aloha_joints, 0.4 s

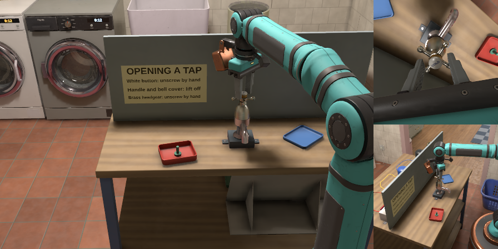R joints 8 -5 97 0 89 -29, 596 -75 1042, 0 0 -100, -36 93 0, 42. Camera -413 582 1646, 78 -35 -52, -42 -91 -2
[0.139, -0.095, 1.690, -0.002, 1.545, -0.511, 0.39]

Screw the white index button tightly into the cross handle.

[0.139, -0.096, 1.691, -0.003, 1.543, -1.547, 0.39]
